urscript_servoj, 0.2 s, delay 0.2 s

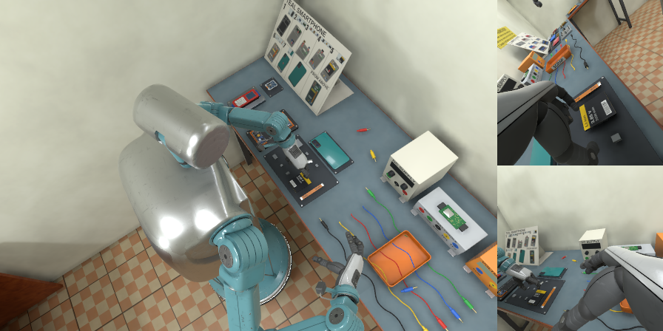R joints -29 29 56 132 105 -81 15, 268 -325 226, 0 82 -57, 100 0 0, 96, tips 15 -12 123, 21 106 124, 4 106 125. L joints 36 24 -54 109 51 -70 -21, 373 7 43, 0 0 -100, -18 98 0, 41, tips 15 -8 117, 15 -85 117, 7 -44 74. Torso joints 331. Base. Camera 98 -472 1224, 10 46 -88, 84 -52 -17
servoj([-0.5149, 0.5006, 0.9762, 2.2956, 1.8379, -1.4224, 0.2627]) # right
rq_move(0) # right
set_thumb([0.015, -0.012, 0.123]) # right
set_index([0.021, 0.106, 0.124]) # right
set_middle([0.004, 0.106, 0.125]) # right
servoj([0.6198, 0.4135, -0.9409, 1.9046, 0.8951, -1.2289, -0.3608]) # left
rq_move(146) # left
set_thumb([0.015, -0.008, 0.117]) # left
set_index([0.015, -0.085, 0.117]) # left
set_middle([0.007, -0.044, 0.074]) # left
set_torso([0.331])
set_base([0.000, 0.000, 0.0000])

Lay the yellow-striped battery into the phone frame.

servoj([0.6992, 0.3110, -1.0018, 1.7464, 0.9928, -1.2311, -0.5443]) # left
rq_move(147) # left
